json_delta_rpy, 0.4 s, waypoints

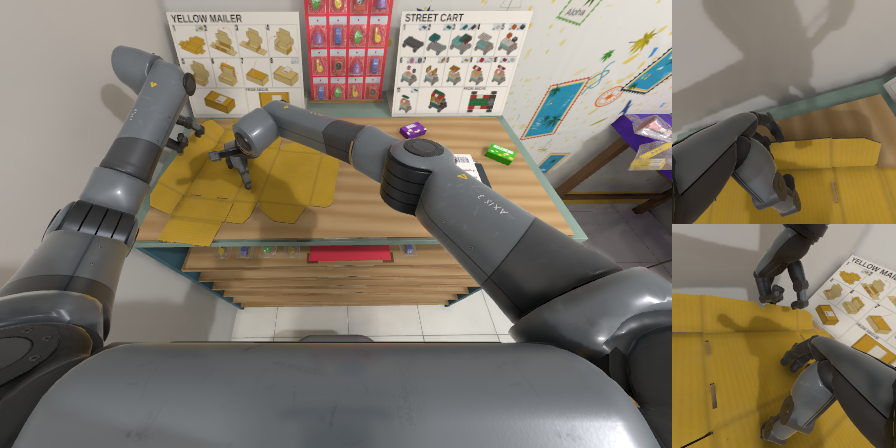R 589 283 29, -8 20 -98, 83 56 5, 82, tips 16 -4 122, 28 94 125, 6 95 124, -17 93 121. L 678 425 71, 32 -38 -87, 25 -85 46, 29, tips 18 -18 108, 27 -84 109, 6 -44 75, -13 -40 67. Base. Head 0 58. Camera 113 0 506, 53 0 -85, 0 -100 0

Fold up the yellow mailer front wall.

{"right": {"position": {"x": -2.9, "y": -1.4, "z": -19.9}, "rotation": {"roll": 0.0, "pitch": 3.0, "yaw": 0.8}, "thumb": {"thumb_x": 0.2, "thumb_y": -0.7, "thumb_z": 0.7}, "index": {"index_x": 0.1, "index_y": 0.0, "index_z": 0.0}, "middle": {"middle_x": 0.0, "middle_y": 0.3, "middle_z": 0.0}, "ring": {"ring_x": -0.8, "ring_y": 6.3, "ring_z": 1.1}}, "left": {"position": {"x": -4.0, "y": -67.4, "z": -19.9}, "rotation": {"roll": -5.0, "pitch": -0.3, "yaw": -0.3}, "grip": 0.21, "thumb": {"thumb_x": 0.0, "thumb_y": 0.7, "thumb_z": -0.2}, "index": {"index_x": -1.4, "index_y": 17.9, "index_z": -2.2}, "middle": {"middle_x": 0.0, "middle_y": 0.1, "middle_z": -0.3}, "ring": {"ring_x": 0.0, "ring_y": 0.7, "ring_z": -0.4}}, "base": {"forward": -0.3, "left": 0.0, "turn_left": -0.2}}
